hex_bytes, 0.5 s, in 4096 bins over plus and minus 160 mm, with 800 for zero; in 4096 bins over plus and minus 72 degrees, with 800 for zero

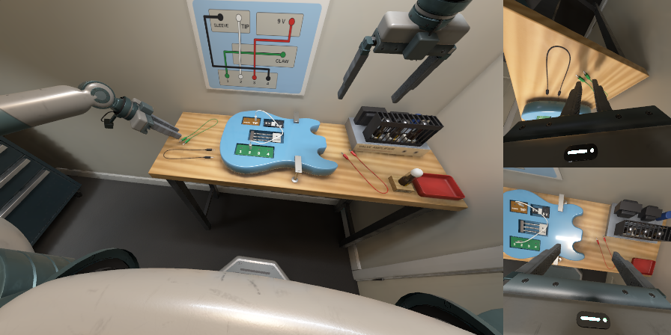R 308 252 414, 3 98 21, 99 0 -12, 128. L -308 484 518, 50 82 28, -49 0 87, 26. Base. Camera 535, 0 81 58, 100 0 0

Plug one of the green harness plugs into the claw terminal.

8008008008008008000008BC801911800800800CB5800800800
